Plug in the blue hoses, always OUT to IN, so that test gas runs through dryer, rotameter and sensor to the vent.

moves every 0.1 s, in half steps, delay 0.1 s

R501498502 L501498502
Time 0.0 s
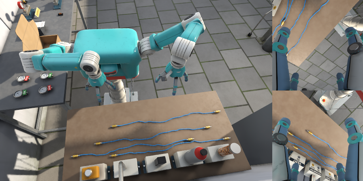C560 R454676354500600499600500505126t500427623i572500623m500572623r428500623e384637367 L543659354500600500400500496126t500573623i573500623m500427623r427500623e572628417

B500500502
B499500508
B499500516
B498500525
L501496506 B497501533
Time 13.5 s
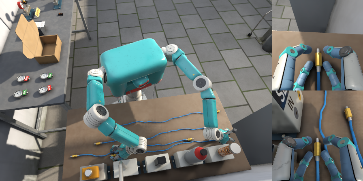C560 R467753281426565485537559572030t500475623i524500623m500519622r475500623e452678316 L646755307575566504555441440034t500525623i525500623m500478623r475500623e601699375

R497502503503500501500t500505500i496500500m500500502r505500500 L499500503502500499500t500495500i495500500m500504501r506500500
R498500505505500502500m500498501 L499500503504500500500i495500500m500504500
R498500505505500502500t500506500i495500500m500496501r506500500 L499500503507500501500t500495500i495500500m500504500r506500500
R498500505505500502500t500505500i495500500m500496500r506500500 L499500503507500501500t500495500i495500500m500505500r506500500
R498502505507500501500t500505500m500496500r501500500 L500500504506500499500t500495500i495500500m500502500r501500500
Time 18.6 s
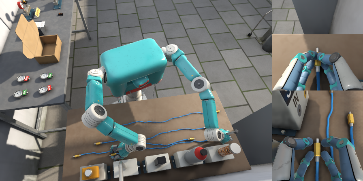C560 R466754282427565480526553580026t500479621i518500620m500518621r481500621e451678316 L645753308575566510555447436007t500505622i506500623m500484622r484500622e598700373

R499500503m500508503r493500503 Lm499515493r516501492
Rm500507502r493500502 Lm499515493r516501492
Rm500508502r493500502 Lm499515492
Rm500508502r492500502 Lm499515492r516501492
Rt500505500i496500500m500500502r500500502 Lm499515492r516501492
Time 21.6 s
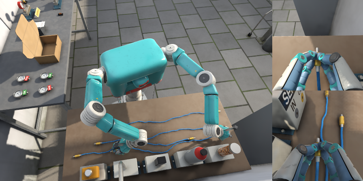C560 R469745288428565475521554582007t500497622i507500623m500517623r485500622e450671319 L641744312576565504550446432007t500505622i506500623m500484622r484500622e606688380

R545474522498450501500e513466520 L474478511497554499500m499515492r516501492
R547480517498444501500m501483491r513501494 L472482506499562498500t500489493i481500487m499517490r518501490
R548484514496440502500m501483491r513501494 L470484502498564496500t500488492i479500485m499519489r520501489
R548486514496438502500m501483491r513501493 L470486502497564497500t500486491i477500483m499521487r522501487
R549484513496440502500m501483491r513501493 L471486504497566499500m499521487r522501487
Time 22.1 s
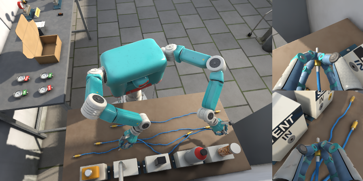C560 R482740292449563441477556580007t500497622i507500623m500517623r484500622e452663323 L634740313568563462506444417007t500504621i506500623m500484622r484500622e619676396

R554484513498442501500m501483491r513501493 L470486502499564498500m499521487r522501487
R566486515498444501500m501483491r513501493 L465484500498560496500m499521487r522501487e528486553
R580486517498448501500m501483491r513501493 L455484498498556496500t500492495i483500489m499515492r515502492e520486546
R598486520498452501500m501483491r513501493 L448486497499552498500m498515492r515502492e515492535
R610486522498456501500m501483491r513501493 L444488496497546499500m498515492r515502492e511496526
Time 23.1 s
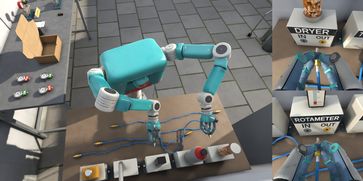C560 R531737299510560420424557533007t500497622i507500623m500516622r484500622e469663330 L608737310512560421437443447007t500505622i506500623m500484622r484500622e628673412

R520548491499494498500m502483491r513502493 L492548486m498515492r516502492
R505542491m502483491r513502493 L498542490m498515492r516502492
R499528494m502483491r513502493 L502526495m498515492r516502492
R499512498500500500500m502483491r513502493 L499510498497500499500m498515492r516502492
R498500501m502483491r513502493 L498500501m498515492r516502492e498502495
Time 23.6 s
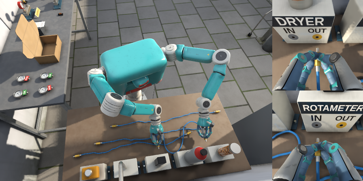C560 R534747297513559421424557530007t500497622i507500623m500516622r484500622e473670328 L607747307510559420435443449007t500505622i506500623m500484622r484500622e629680408

Rm502483491r513502493 Lm498515492r516502492
Rm502483491r513502493 Lm498515492r516502492
Rm502483491r513502493 Lm498515492r516502492
Rm502483491r513502494 Lm498515492r516502492
R500496496m502483491r513502494 L501498497m498515492r516502492
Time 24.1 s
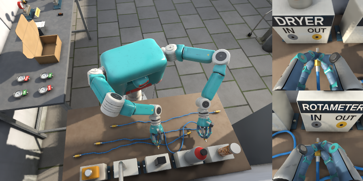C560 R534747297513559421424557530007t500497622i507500623m500516622r484500622e472669328 L607747307510559420435443450007t500505622i506500623m500484622r484500622e628680408

R504496489498498501500m502483491r513502494 L502500490m498515492r516502492
R506496480m502483491r513502493 L505502481500502500500m498515492r516502492
R507498475497498499500m502483491r513502493 L506502473502504499500m498515492r516502492
R506496473497498499500m502483491r513502493 L506502473m498515492r516502492
R505496476497498499500m502483491r513502493 L505500476500502500500m498515492r516502492
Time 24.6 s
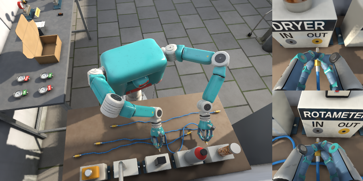C560 R535747291514558420423557528007t500497622i507500623m500516622r484500622e472671327 L608748301509560420434444450007t500505622i506500623m500484622r484500622e626680404

R504496479m502483491r513502493 L503500481m498515492r516502492
R502498484m502483491r513502494 L503498486m498515492r516502492
R502496490m502483491r513502494 L500498491m498515492r516502492
R502496495m502483491r513502494 L502496495m498515492r516502492
Ri482500488m502482490r514502493 L501496497t500489493i481500487m498518490r518502490
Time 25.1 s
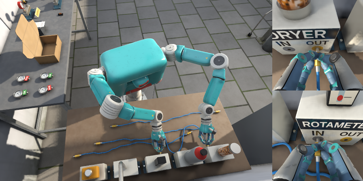C560 R536746287514557419423558527006t500497622i507500623m500516622r484500622e471672326 L609748298508560420434443451007t500505621i506500623m500484622r484500622e625681401

Rt500513491i480500486m502480488r516502491 Lt500488492i479500485m498520489r520502489
R499498498t500515490i478500484m502478486r519502489 Lt500486491i477500483m498522487r522502487
Ri477500483m502477486r519502489 Lt500487491m498522487r522502487
R499498498t500518487i473500478m502473482r524502485 Lt500484488i473500478m498526483r527502483
R500498496t500526477i463500462m502462467r535502472 L500498496t500475478i463500461m499537468r537501468
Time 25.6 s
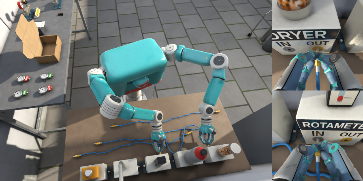C560 R536746287515558420423558527005t500498622i507500623m500516622r485500621e471672326 L609748298508560420434443451006t500504621i506500623m500485622r484500622e625681401

R500500491t500529473i461500456m502459461r537502466 L500500491t500473475i461500455m499539463r540501463
R499500487t500528473i461500455m502459461r537502466 L501500488m499539463r540501463
R499502483m502459461r537502466 L502500484i461500455m499539463r539501464
R498502481m502459461r537502466 L503500481m499539463r539501463
R497502479m502459461r537502466 L502502479m499539463r539501463e489500485
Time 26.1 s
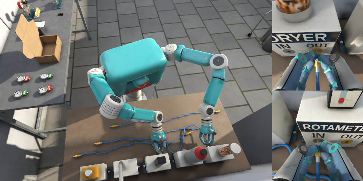C560 R537746286515558420423558527004t500499621i506500622m500516622r486500621e471673325 L609748296508560420434443451004t500502620i505500622m500485621r485500622e624681399

R497502477m502459461r537502466 L502502479m499539463r539501463e488500483
R497502473m502459461r537502466 L502502475m499539463r539501463
Rm502459461r537502466 Lr540500462
Rm502459461r537502466
R498504475498502501500m500459462r537500464
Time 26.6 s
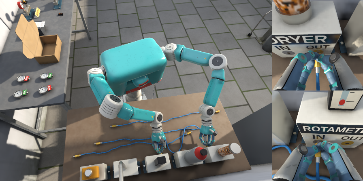C560 R537746285516558420423558527004t500499620i506500622m500516622r486500621e471673325 L609748296508560420434443450004t500502620i505500622m500485621r485500621e623681398

hold
L502502479
L500502491
L499502503
L498502505499496498500
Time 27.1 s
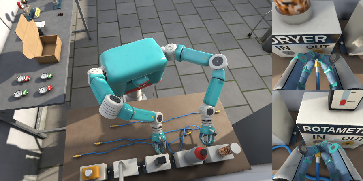C560 R537746285516558420423558527003t500500620i506500622m500516622r486500621e471673325 L609748296508560420434443451004t500502620i505500622m500485621r485500622e624681399

Ri461500456 L496500502500490500500
L498500495t500476479i462500459m500537467r538500466
L501500487t500479482i465500465m500534472r535500471
R496502482 L501500482t500481484i467500469m500532475r533500475
R497502479 L503500477t500478481i464500463m500535470r536500470
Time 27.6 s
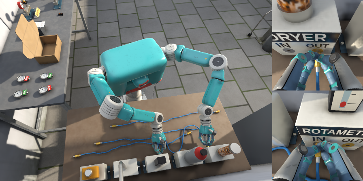C560 R537746284516558420423558527003t500500620i506500622m500516622r486500621e471673325 L608748296512560421436443448004t500502620i506500622m500485621r485500622e623682398

R498502475 L503500472t500476478i462500458m500538466r538500465
R499502472 L504500470t500475476i461500455m500539463r540500462
hold
L503502472
Rt500526475
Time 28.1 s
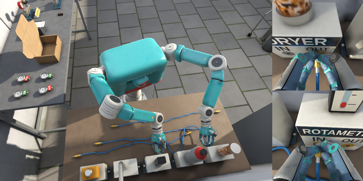C560 R537746284516558420423557527003t500500620i506500622m500516622r486500621e471673325 L609748295512560421436444447004t500502620i505500622m500485621r485500621e622682397

L501502478497500499500
hold
hold
R498502481 L501500487
R498502490 L499500494
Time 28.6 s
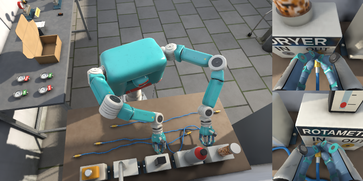C560 R537746284515558420423557527004t500500620i506500622m500516622r486500621e471673325 L609748295512560421436444448004t500502620i505500622m500485621r485500621e622682397

R497500499 L498500501
R496500506 L498498505e502496505
L498498505
R496500506 L498498505t500476479i462500459m500537467r538500466
Lt500476478i462500458m500538466r538500465
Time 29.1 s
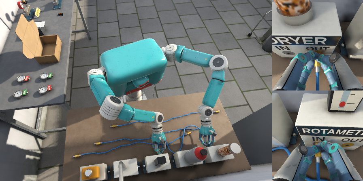C560 R537746284515557419423558527003t500500620i506500622m500516622r486500621e471673325 L609748295512559420436443448004t500502620i505500622m500485621r485500622e623681398

Lt500475476i461500455m500539463r539500462
Rt500521482i467500469m500466474r531500475 Lt500480483i467500468m500533474r533500474
Rt500508495i486500492m500486494r512500494 Lt500492495i486500491m500513493r513500493
R498500505t500499500i501500500m500501500r499500500 Lt500501500i501500500m500499500r499500500
Rt500498500i502500500m500502500r498500500 Lt500502500i502500500m500498500r498500500
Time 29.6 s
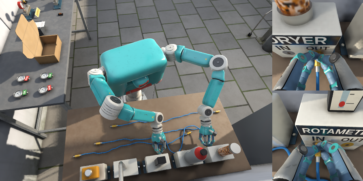C560 R537746284515557419423558527005t500499621i508500623m500517623r485500622e471673325 L609748295512559420436443448006t500503620i507500623m500483622r484500622e623681398

R499500503t500497500i502500499m500503500r497500500 L499500503t500504500i502500500m500498500r497500500
Rt500496500i502500499m500503500r496500500 Lt500504500i502500499m500497499r497500500
R498500505t500483501i512500499m500512500r486500500 L498498505t500514502i513500500m500489500r489500501
R499500507t500483502i512500500m500514500r484500501 Lt500515502m500487500r487500500
R499498507t500486501m500509500r488500501 L498494505t500513502i511500500m500491501r492500501
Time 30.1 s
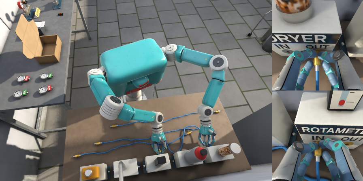C560 R537747285515558420423558527029t500484622i517500622m500527623r474500622e471673325 L608749296512559420436443448028t500516622i517500623m500474622r475500623e623681399

R499496507t500493501m500501500r497500501 L501496506i506500500m500499501r499500500
R499496507m500495501r504500501 L501496506t500503501m500505501r505500501
R499492507m500493500r507500500 L499494507m500506500r505500500
R498492510m500494500r507500500 L498492510
Rt500499500 L497492508
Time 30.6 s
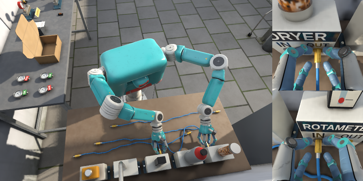C560 R536746286515557419423558527034t500478623i523500623m500525623r475500623e471672326 L608748297512559420436443448034t500523623i523500623m500475623r476500623e624681400

Rr502500500
Lm500501500
hold
R499494503t500495500i505500500m500505500r495500500 L499496503t500505500i505500500m500496500r496500500
R498488510t500494500i507500500m500506500r494500500 L498488510t500507500i507500500m500494500r494500500
R495478519m500506500e500480511 L497478519
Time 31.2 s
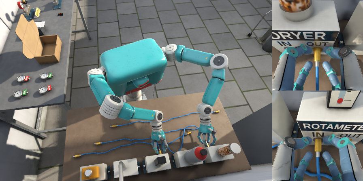C560 R536745287515558420423558527040t500473623i526500623m500526623r474500623e471671326 L608747298512559420436443448039t500527623i526500623m500474623r474500623e624680401

R493464534t500497500 L495466533
R485456541500502500500 L492456543500498500500
R465458539502514499500 L492458541500488500500
R442466532502528499500 L492466532501476502500e493474510
R417480519502542499500 L491478519502464504500e481478487
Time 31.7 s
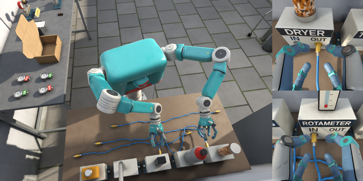C560 R529736296507558419426558535046t500470623i530500623m500530623r471500623e468662330 L607738307519560422441443442046t500530623i530500623m500471623r471500623e626674408

R396488511502552499500 L491486510502456504500e472484466
R387494506504558498500 L492490506503452501500
R387492506503558497500 L493490505503450501500
R385494507504558498500e462490493 L492492508501450502500
R384494505502558499500 L494490507501450502500
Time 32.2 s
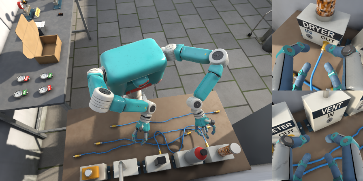C560 R498735299468561427455558568046t500470623i530500623m500530623r471500623e459658328 L606736309549562438473443422046t500530623i530500623m500471623r470500623e617671397

R386492504502558499500 L493490505502452504500
R386494504504558498500 L493490505502452504500e452496456
R384494505504558498500 L493492505503450501500
R384492505504558498500e431498491 L493490505503450501500
R385492502504556498500e426498495 L495492504502452504500
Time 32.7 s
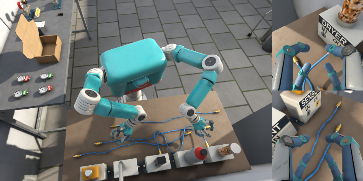C560 R467734301437563455498556583046t500470623i530500623m500530623r471500623e442657325 L605734311570564467512445417046t500530623i530500623m500471623r470500623e604671385

R385492502502556499500e420502498 L496492506502452504500
R388494503502556499500e418506501 L494492507503454501500
R397494504502550499500e421508504 L495492504503458501500
R423494503502538499500e439508505 L497492503501466502500
R449494503502526499500e460506504 L500494504500478500500
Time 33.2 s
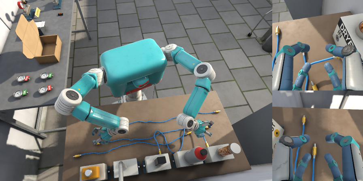C560 R439733302425565490536554576046t500470623i530500623m500530623r471500623e421659326 L605733313575566498544447428046t500530623i530500623m500471623r470500623e594676377

R475496502 L502498504500490500500
L501498502
hold
hold
B500500501
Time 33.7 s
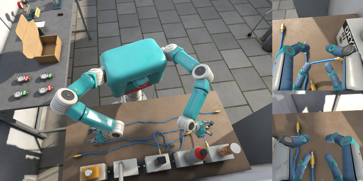C560 R436733303425565494540553575046t500470623i530500623m500530623r471500623e419659327 L605733313575566501548447430046t500530623i530500623m500471623r470500623e593677376

B498500510
B496500524
R502496504 B495500533
L500496504 B496502529
B498503516
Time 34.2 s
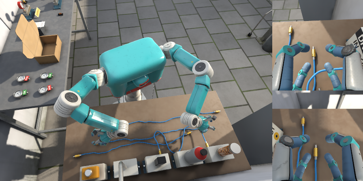C560 R444732300425565488534553577046t500470623i530500623m500530623r471500623e425659322 L611732323575566507553447434046t500530623i530500623m500471623r470500623e595677385

R496498500 L497498499
hold
hold
hold
hold
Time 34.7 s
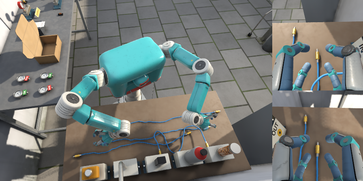C560 R445732299425565487534553578046t500470623i530500623m500530623r471500623e426659322 L612732324575566508553447434046t500530623i530500623m500471623r470500623e595677386

hold
hold
R499506503 L501506502 B500500500
R502520504 L502518499
R504534505 L504534498
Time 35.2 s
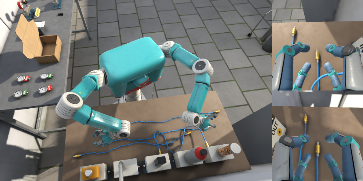C560 R445735300425565487533553578046t500470623i530500623m500530623r471500623e426660321 L612735324575566508553447434046t500530623i530500623m500471623r470500623e596678386

R504544505 L505542498
R502538505 L506538499
R502526504 L502524499
L500510500
hold
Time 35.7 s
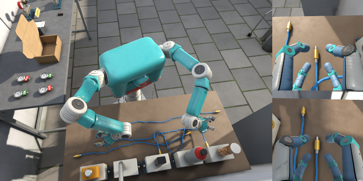C560 R446743300425565487533553578046t500470623i530500623m500530623r471500623e430664318 L613743323575566508553447434046t500530623i530500623m500471623r470500623e596683384

R499498503
L499496503
R498500501t500504500i496500500m500496500r504500500 L499498503t500496500i496500500m500504500r504500500
R493506499i495500500m500495500 L504504505t500497499i496500499m500504499r504500499
R488514499500502500500t500502500i498500500m500498500r502500500 L511514506500498500500t500491497i488500496m500512496r512500496
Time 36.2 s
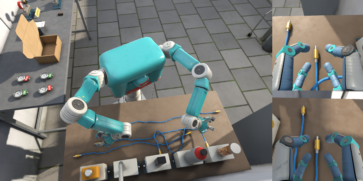C560 R445744300425565487533553578041t500473623i527500623m500527623r473500623e430664317 L614744323575566508553447434041t500527623i527500623m500473623r473500623e596683384

R481526497500504500500t500504499i493500498m500493498r507500498 L521528508500496500500t500498499i498500499m500502499r502500499
R476534495t500502500i499500500m500499500r502500500 L526540508500496500500t500493498i491500497m500509497r509500497
R479536496500502500500t500506498i491500497m500491497r508500497e483532486 L521540508500496500500t500501502i503500502m500497502r497500502
R485530500499502498500t500499501i501500501m500501501r499500501e484530488 L511532506t500497500i495500499m500505499r505500499
R491520500t500499501r498500501 L503522503t500504501i504500502m500496502r496500502
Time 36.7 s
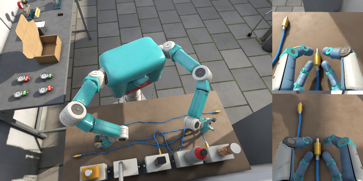C560 R441753299425566489536553577030t500478622i521500622m500521621r479500621e426671315 L619754325575566510555447436030t500522622i522500622m500479621r479500621e598689384

R498510501 L501512502t500502501r496500502
R501504502 Li504500502r494500503
Rm500503501r497500501 Lm500497501r495500502
Rm500504502r496500502 Lr495500502
Rm500505502r495500502 Lm500497502r494500502
